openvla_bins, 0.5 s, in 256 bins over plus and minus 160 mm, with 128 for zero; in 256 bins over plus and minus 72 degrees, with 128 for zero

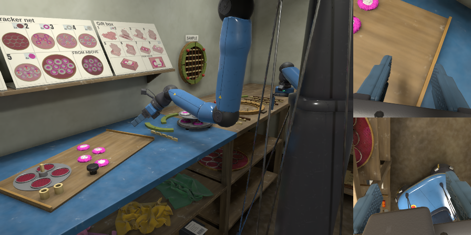R 601 -51 1407, 1 95 30, 91 12 -41, 94. L -194 19 1201, -75 60 28, 16 -26 95, 57. Base. Camera 1233, -1 -95 -30

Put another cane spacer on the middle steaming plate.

128 128 128 128 128 128 255 69 160 54 127 99 120 140 128 128 128
